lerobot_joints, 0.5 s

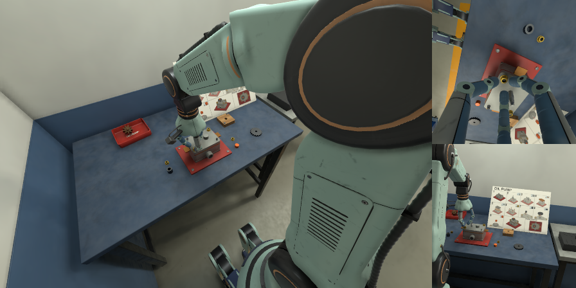R joints -5 1 108 -4 57 13, 407 28 115, 5 -3 -100, 99 -9 5, 22, tips 0 -19 147, 16 9 147, -16 10 147. Torso joints 157. Camera 47 168 554, 55 -36 -76, -55 -84 0
{"j1.pos": -5.4, "j2.pos": 1.3, "j3.pos": 108.3, "j4.pos": -3.6, "j5.pos": 56.7, "j6.pos": 12.6, "grip.pos": 15, "thumb_x.pos": 0.0, "thumb_y.pos": -18.8, "thumb_z.pos": 146.6, "index_x.pos": 16.4, "index_y.pos": 9.2, "index_z.pos": 146.9, "middle_x.pos": -16.1, "middle_y.pos": 9.8, "middle_z.pos": 146.7, "t1.pos": 157.0}

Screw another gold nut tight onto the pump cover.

{"j1.pos": -5.7, "j2.pos": 1.5, "j3.pos": 108.2, "j4.pos": -4.3, "j5.pos": 56.7, "j6.pos": -54.7, "grip.pos": 15, "thumb_x.pos": 0.0, "thumb_y.pos": -19.3, "thumb_z.pos": 146.9, "index_x.pos": 17.0, "index_y.pos": 10.0, "index_z.pos": 146.7, "middle_x.pos": -17.0, "middle_y.pos": 9.3, "middle_z.pos": 146.5, "t1.pos": 157.0}
